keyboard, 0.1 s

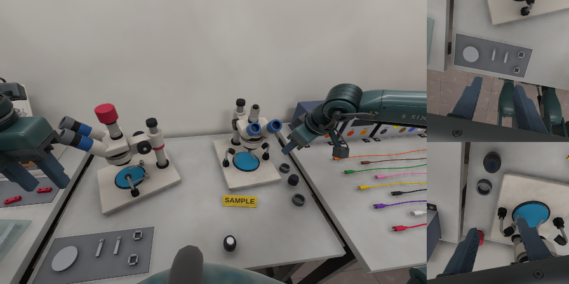R 246 374 415, -10 92 39, -81 15 -56, 54. L -295 261 194, 1 100 0, 100 -1 9, 44. Base. Camera 1302, 0 65 76, 100 0 0

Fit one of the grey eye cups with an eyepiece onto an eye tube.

R> d7 f20 w9 k4 q3 l2
